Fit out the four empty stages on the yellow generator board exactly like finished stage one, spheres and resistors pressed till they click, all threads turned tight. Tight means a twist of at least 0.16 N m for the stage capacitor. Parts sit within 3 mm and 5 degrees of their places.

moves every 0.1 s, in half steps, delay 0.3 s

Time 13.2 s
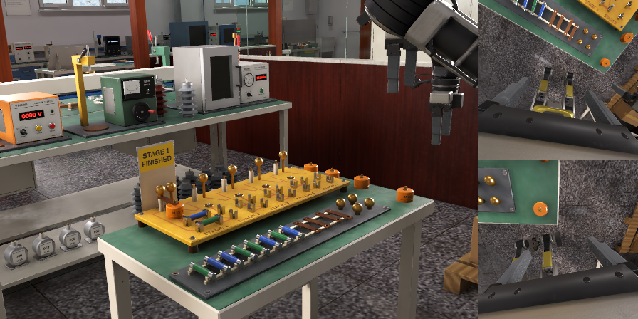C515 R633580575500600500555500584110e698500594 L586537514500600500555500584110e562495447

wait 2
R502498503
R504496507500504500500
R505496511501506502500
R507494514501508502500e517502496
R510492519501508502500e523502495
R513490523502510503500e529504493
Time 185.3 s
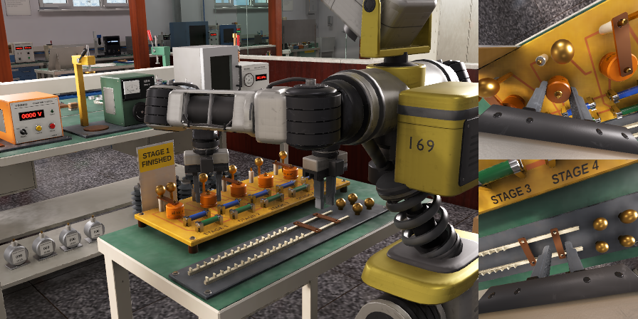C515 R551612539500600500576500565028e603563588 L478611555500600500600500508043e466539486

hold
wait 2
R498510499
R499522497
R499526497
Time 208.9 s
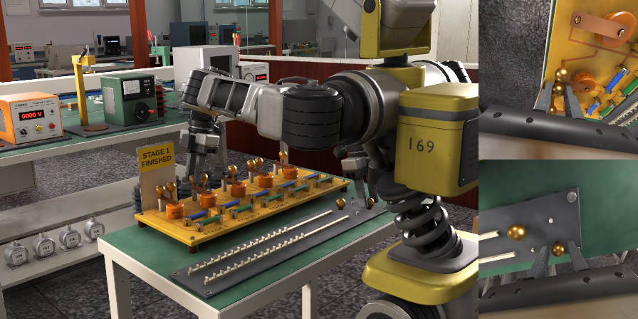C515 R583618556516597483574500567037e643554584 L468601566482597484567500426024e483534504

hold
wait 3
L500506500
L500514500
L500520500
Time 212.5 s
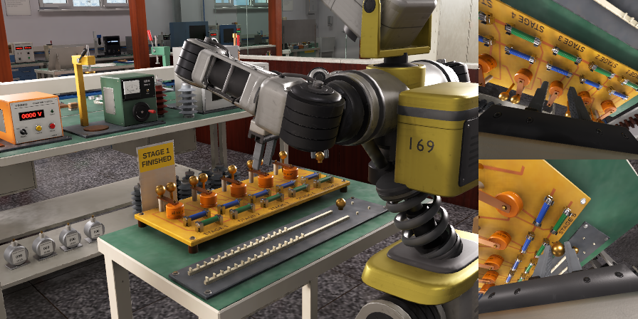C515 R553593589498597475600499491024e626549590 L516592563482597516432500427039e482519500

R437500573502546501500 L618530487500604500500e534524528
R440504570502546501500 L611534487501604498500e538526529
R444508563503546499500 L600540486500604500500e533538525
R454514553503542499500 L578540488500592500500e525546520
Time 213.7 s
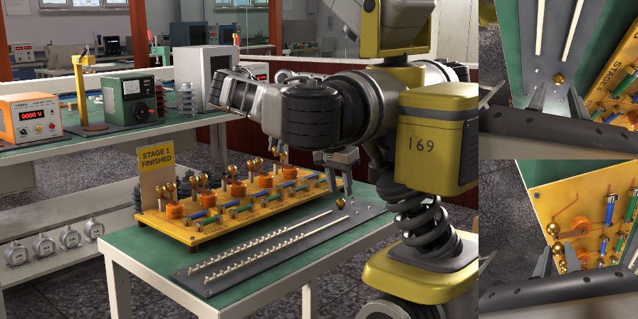C515 R526597619483597484567500426024e597548591 L564609558518597516433500574039e496535512

hold
R500508500 L500514500
R500514500 L500528500
R498516499 L501532498
R500512500 L500528500
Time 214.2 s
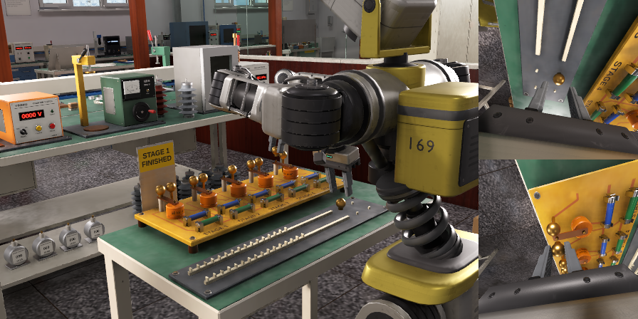C515 R526597619483597484567500426024e597548591 L564610558518597516433500574039e496535512

R500510500 L500522500
R500508500 L500516500
R500506500 L500510500
R500504500
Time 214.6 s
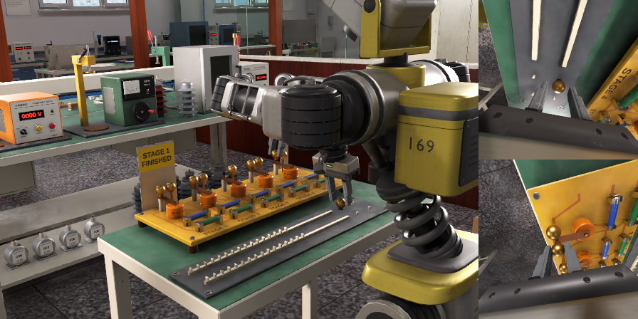C515 R526600619483597484567500426024e597550590 L564616558518597516433500574039e497538512

L500502500
hold
L500500500500500500462
hold
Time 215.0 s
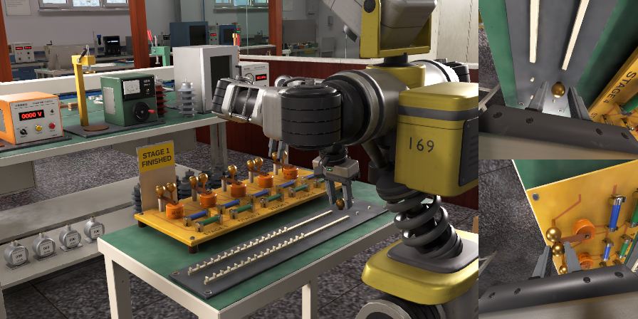C515 R526601619483597484567500426024e597550590 L565618558518597516433500574039e497540512

hold
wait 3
R500506500
R500514500
R500520500
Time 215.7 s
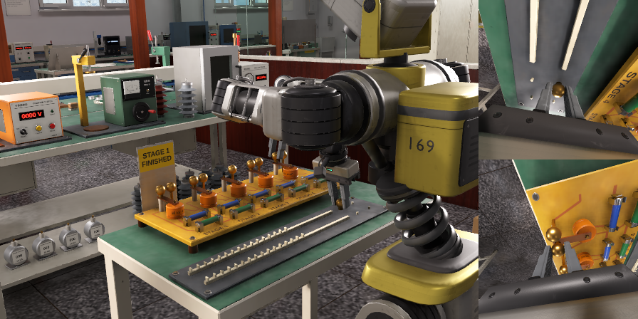C515 R526601619483597484567500426024e597550590 L565618558518597516433500574024e497540512

R500528500500502500500
R501530498
R501526498
R501514498
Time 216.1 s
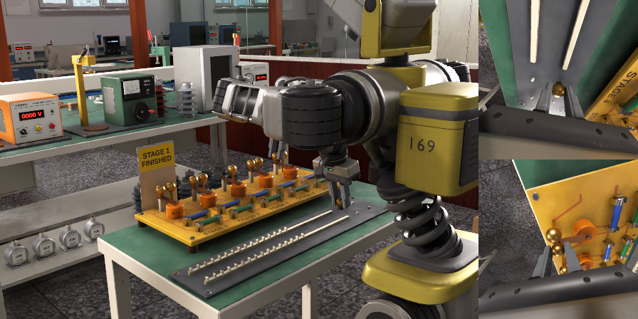C515 R526602619482597484567500426024e597551590 L565618557518597517433500574024e497540512

R501504498
R501500498
hold
hold
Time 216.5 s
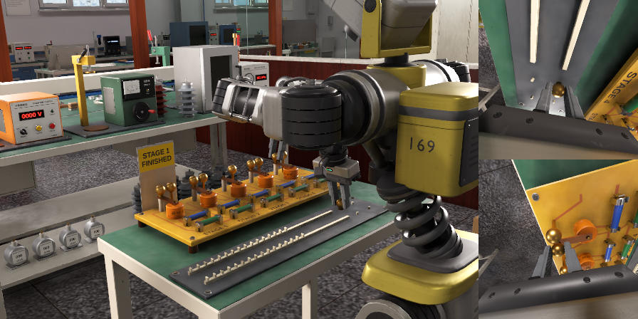C515 R526602619481597484567501426024e598551590 L565618557518597516433500574024e497540512

L500482500
L497462501
R501500498497500498500 L484444506
L465434512
L437434525
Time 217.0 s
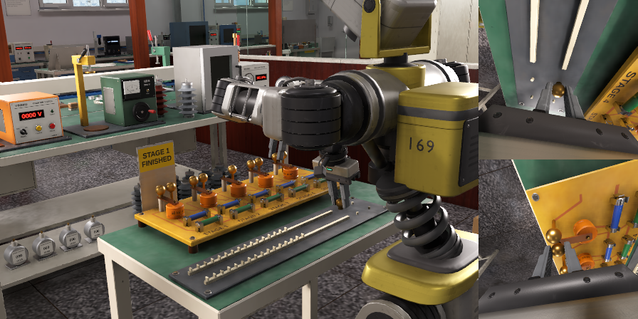C515 R526602619482597485567501426024e598551590 L564618558518597516433500574024e497539512

L414442530
L400454536
L396464538
L393472538
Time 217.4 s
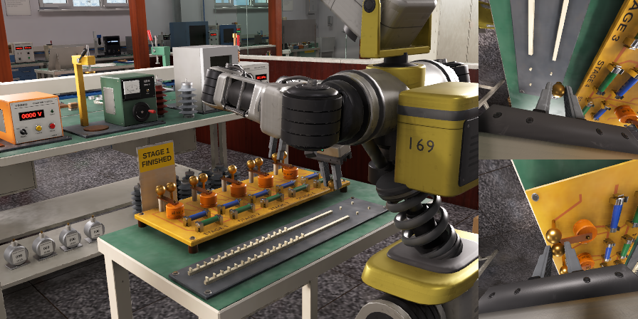C515 R526602619482597484567500426024e597551590 L559605559518597516433500574024e491532509

L391478539
L391484539
L391488539
L391492539
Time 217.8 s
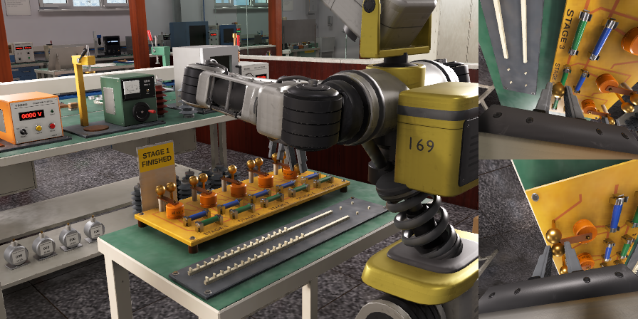C515 R526602619482597484567500426024e597551590 L535595568518597516433500574024e482531502

L391496539
L400502536
L411508531
L430514524
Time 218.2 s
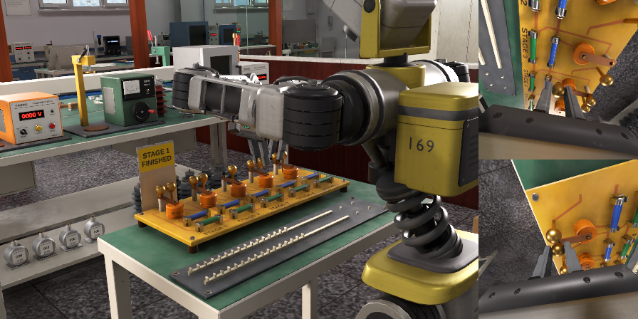C515 R526602619482597484567500426024e597551590 L514593575518597516433500574024e478533499

L450516519
L472516512
L487514505
L493508503
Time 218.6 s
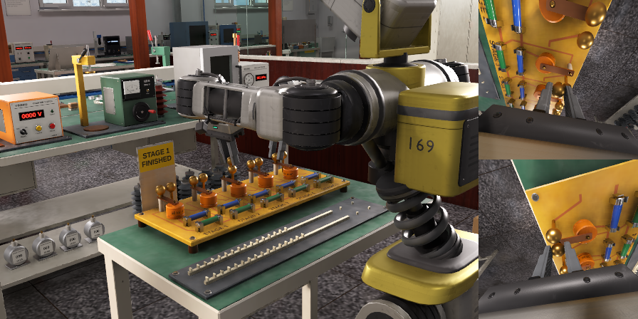C515 R526602619482597484567500426024e597551590 L492594582518597516433501574024e480536502

hold
hold
hold
hold
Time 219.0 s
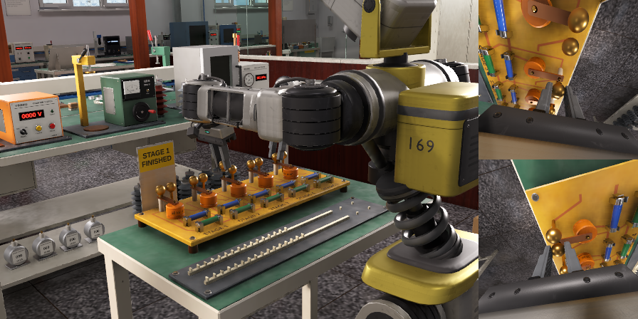C515 R526602619482597484567500426024e597551590 L488597584518597516433500574024e482538503

L500506500
L502514501
L503516499
L501512498
L498508499
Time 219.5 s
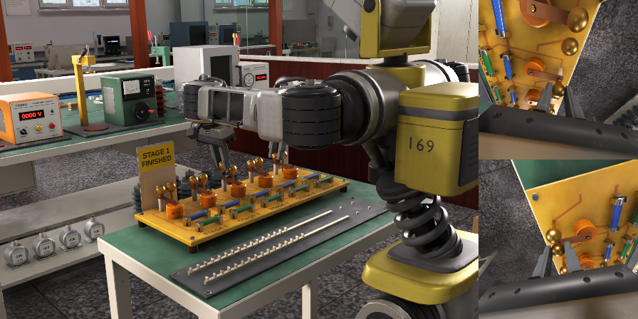C515 R526602619482597484567500426024e597551590 L488598584518597516433500574024e483538503

L500508500
L502506501
L500504500
L500502500
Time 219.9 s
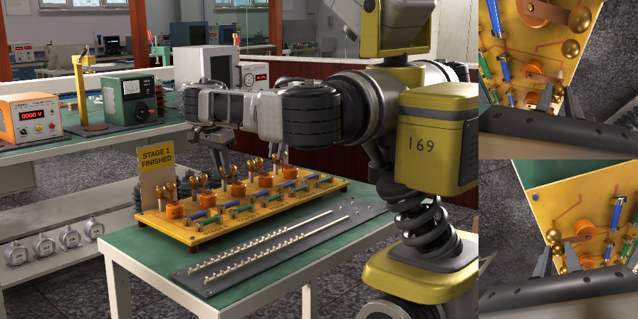C515 R526602619482597484567500426024e597551590 L488600584518597516433500574024e483540504

hold
hold
hold
L500506500
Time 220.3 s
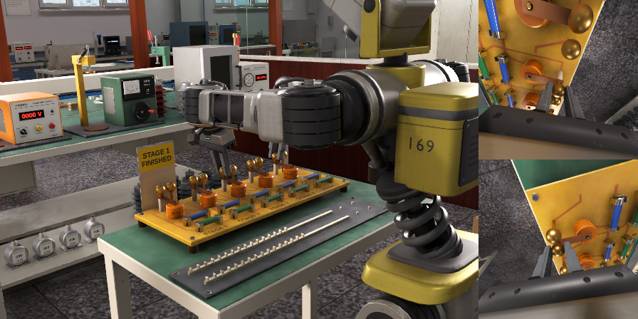C515 R526602619482597484567500426024e597551590 L488601584518597516433500574024e483541504

L500512500
L500520500
L500528500
hold
hold
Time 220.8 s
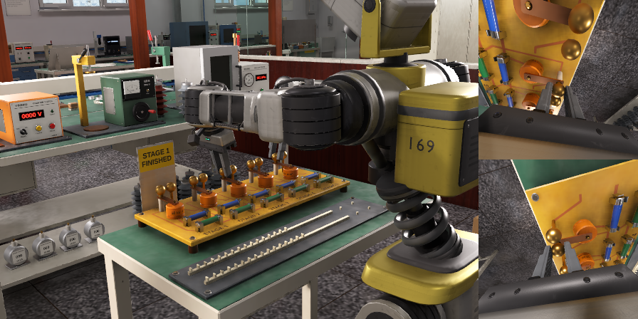C515 R526602619482597484567500426024e597551590 L488602584518597517433500574024e483541504

L500514500
L500504500
L500500500
hold
hold
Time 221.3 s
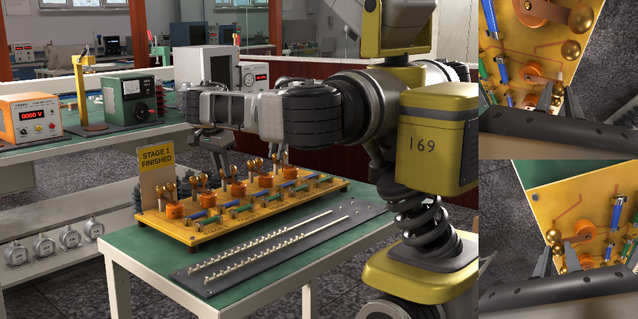C515 R526602619482597484567500426024e597551590 L488602584518597517433500574024e483541504

R501500498500500500511 L500500500500500500512
hold
R500500500
hold
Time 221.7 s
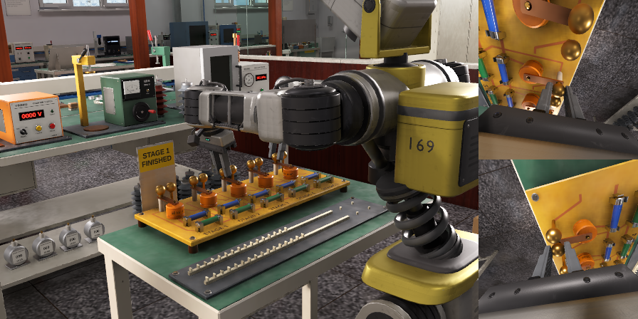C515 R526602619482597484567500426027e597551590 L488602584518597517433500574025e483541504

R499488502 L501488498
R499466502 L501466498
R505450496e507472507 L497448486
R515448489501500498500 L492444463497500501500
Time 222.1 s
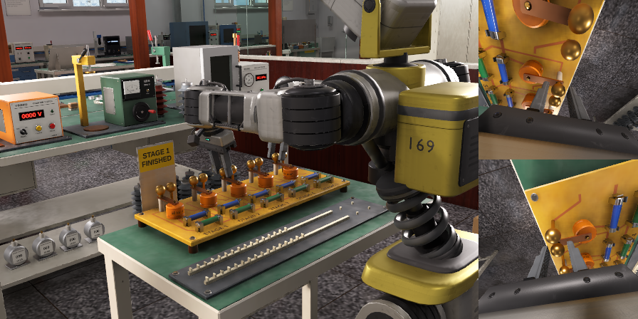C515 R526602619482597484567500426035e598551590 L488602584518597517433500574036e483541504

R528456480503500495525 L483452430495500504525
R545464470505500493500 L478464405494500505500
R555472463506500495500 L473476387494500505500e428464404
R560480459505500493500 L472484381494500505500
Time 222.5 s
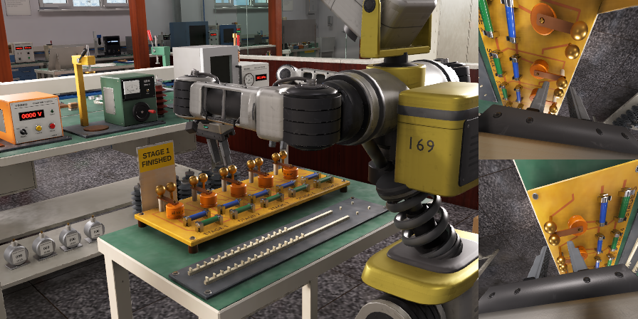C515 R528592618483597484567500426035e600547591 L487592579517597516433500574036e478536500

R561488457505500493500 L474490380494500505500
R561492457505498493500 L474494380494500505500
R563496458503498495500 L474496380494500505500
R564496457503500495500 L474498380492500504500
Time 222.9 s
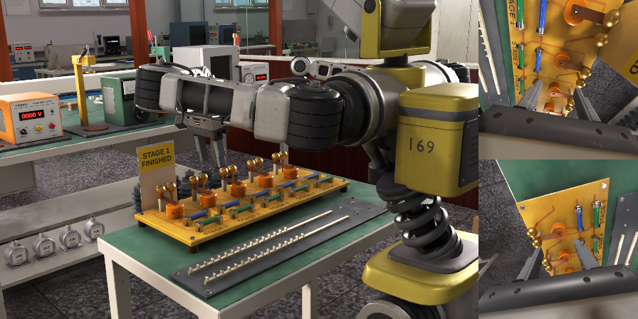C515 R540587610487599489567500425060e612545592 L482587555512598512433499574061e463528480

R564498457505500493500 L474498380492500504500
R561500457503500492500e555488487 L474500380491500506500
R561502457503500492500 L472502381493500507500e497500391
R563500458505500493500 L471504380494500505500e507502388
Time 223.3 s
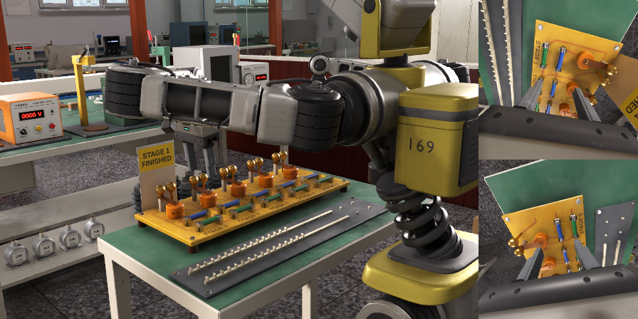C515 R554585601491599493567501426060e626545591 L476586530508599509433499574061e456526458

R560502459505500493500 L473502384494500505500e513514393
R555504463505500493500 L476504394492500504500e519520399
R546504469505500493500 L479504410492502504500
R537504475503500495500 L484504431494502505500
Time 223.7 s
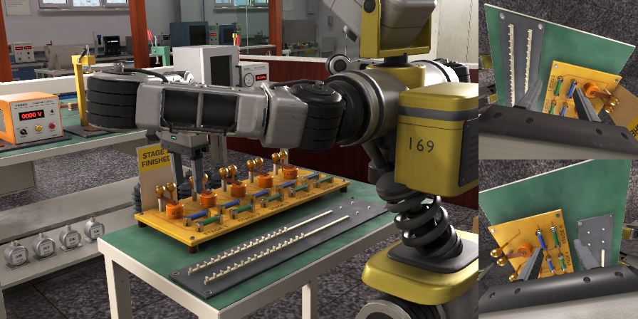C515 R567586592496600497567500426060e639542587 L471586505504600505433499574061e455527434

R524502483 L488504450
R514502490499500497500 L493502468
R508500496 L494502484
R504500498
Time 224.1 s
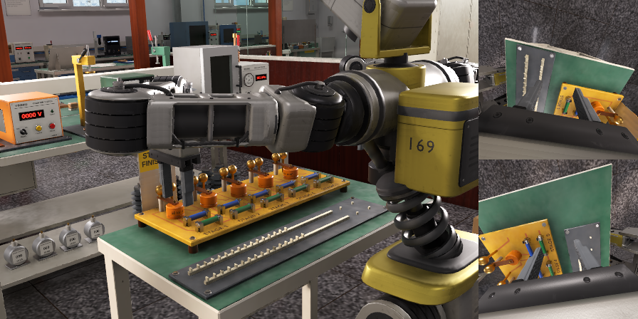C515 R576586585499600500567501426060e647541583 L467586487500600501433499575061e460531416

hold
L500500500
hold
hold
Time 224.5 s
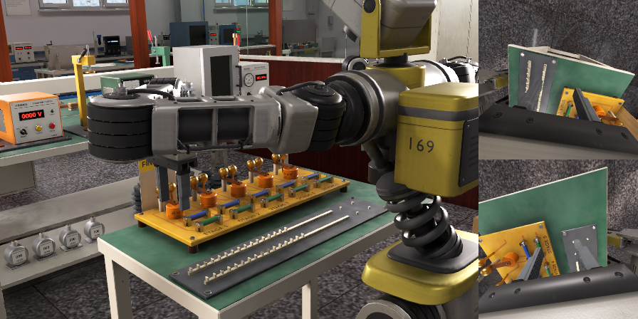C515 R578586584500600500567500426060e649541583 L466587484500600501433500575061e462532412

hold
hold
hold
hold
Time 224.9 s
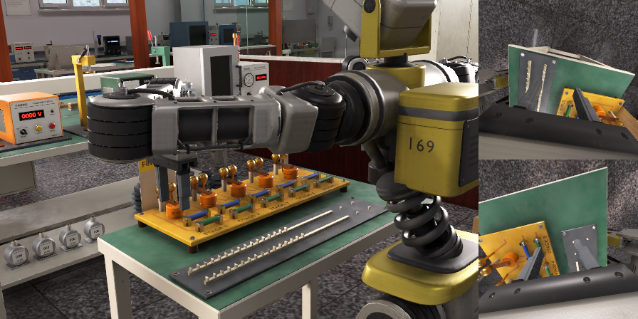C515 R578586584500600500567500426060e649541583 L466587484500600500433500575061e461532412

hold
hold
hold
hold
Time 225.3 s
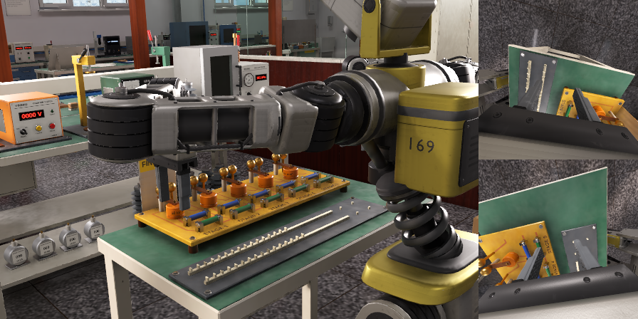C515 R578586584500600500567500426060e649541583 L466587484500600500433500575061e461532412

done
